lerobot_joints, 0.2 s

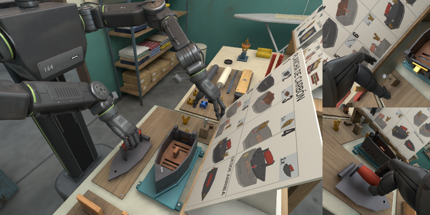R joints 96 31 -123 121 -143 68 -72, 467 -81 67, 0 -1 -100, 100 3 0, 24, tips 13 20 105, 18 57 106, 3 57 105, -11 55 103, -23 54 92. L joints 97 26 -115 74 73 -42 51, 671 121 129, 0 0 -100, -98 19 0, 81, tips 13 10 103, 20 -89 104, 5 -89 105, -8 -33 55, -18 -33 50. Torso joints 725. Base. Camera 773 -391 533, -39 69 -61, 88 47 -4
{"right_j1.pos": 95.5, "right_j2.pos": 31.3, "right_j3.pos": -123.5, "right_j4.pos": 121.1, "right_j5.pos": -143.4, "right_j6.pos": 68.0, "right_j7.pos": -72.2, "right_grip.pos": 30, "right_thumb_x.pos": 12.8, "right_thumb_y.pos": 20.1, "right_thumb_z.pos": 104.7, "right_index_x.pos": 17.5, "right_index_y.pos": 56.7, "right_index_z.pos": 105.6, "right_middle_x.pos": 3.5, "right_middle_y.pos": 56.9, "right_middle_z.pos": 105.5, "right_ring_x.pos": -10.6, "right_ring_y.pos": 55.1, "right_ring_z.pos": 102.9, "right_little_x.pos": -22.9, "right_little_y.pos": 54.0, "right_little_z.pos": 91.9, "left_j1.pos": 96.7, "left_j2.pos": 26.5, "left_j3.pos": -115.5, "left_j4.pos": 74.2, "left_j5.pos": 72.5, "left_j6.pos": -41.9, "left_j7.pos": 51.0, "left_grip.pos": 100, "left_thumb_x.pos": 13.0, "left_thumb_y.pos": 10.5, "left_thumb_z.pos": 103.0, "left_index_x.pos": 20.0, "left_index_y.pos": -88.8, "left_index_z.pos": 104.4, "left_middle_x.pos": 4.9, "left_middle_y.pos": -89.3, "left_middle_z.pos": 105.1, "left_ring_x.pos": -8.4, "left_ring_y.pos": -33.3, "left_ring_z.pos": 55.0, "left_little_x.pos": -18.1, "left_little_y.pos": -32.9, "left_little_z.pos": 49.8, "t1.pos": 725.0, "forward.pos": 0.0, "left.pos": 0.0, "turn_left.pos": 0.0}

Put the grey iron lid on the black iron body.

{"right_j1.pos": 95.5, "right_j2.pos": 31.3, "right_j3.pos": -123.4, "right_j4.pos": 121.2, "right_j5.pos": -143.4, "right_j6.pos": 68.1, "right_j7.pos": -72.1, "right_grip.pos": 8, "right_thumb_x.pos": 14.8, "right_thumb_y.pos": 45.6, "right_thumb_z.pos": 95.5, "right_index_x.pos": 16.6, "right_index_y.pos": 42.2, "right_index_z.pos": 101.4, "right_middle_x.pos": 3.5, "right_middle_y.pos": 49.8, "right_middle_z.pos": 103.2, "right_ring_x.pos": -10.6, "right_ring_y.pos": 50.1, "right_ring_z.pos": 100.8, "right_little_x.pos": -22.7, "right_little_y.pos": 52.5, "right_little_z.pos": 91.9, "left_j1.pos": 96.7, "left_j2.pos": 26.5, "left_j3.pos": -115.5, "left_j4.pos": 74.3, "left_j5.pos": 72.5, "left_j6.pos": -41.9, "left_j7.pos": 51.1, "left_grip.pos": 100, "left_thumb_x.pos": 12.8, "left_thumb_y.pos": 10.9, "left_thumb_z.pos": 103.8, "left_index_x.pos": 20.1, "left_index_y.pos": -88.8, "left_index_z.pos": 104.9, "left_middle_x.pos": 5.0, "left_middle_y.pos": -89.0, "left_middle_z.pos": 105.3, "left_ring_x.pos": -8.4, "left_ring_y.pos": -33.3, "left_ring_z.pos": 55.0, "left_little_x.pos": -17.4, "left_little_y.pos": -32.9, "left_little_z.pos": 49.1, "t1.pos": 725.0, "forward.pos": 0.0, "left.pos": 0.0, "turn_left.pos": 0.0}
